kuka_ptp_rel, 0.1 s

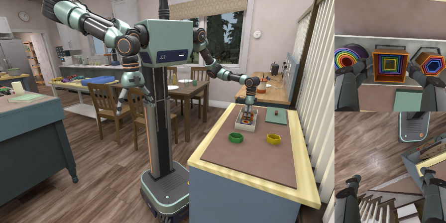R joints -19 111 130 -87 62 133, 363 -368 309, 0 0 -100, 0 100 0, 126, tips 0 -75 146, 12 74 147, -12 74 147. L joints -8 39 93 39 -85 -62, 381 444 55, 0 -1 -100, -43 90 -1, 63, tips 0 40 145, 12 -40 146, -12 -40 146. Torso joints 842. Base. Camera 968 -616 534, -78 51 -36, 56 82 -5

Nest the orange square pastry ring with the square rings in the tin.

L: PTP_REL {A1 -0.04, A2 -0.14, A3 0.18, A4 -0.15, A5 -0.11, A6 0.11}
L: GRIP(48.7)
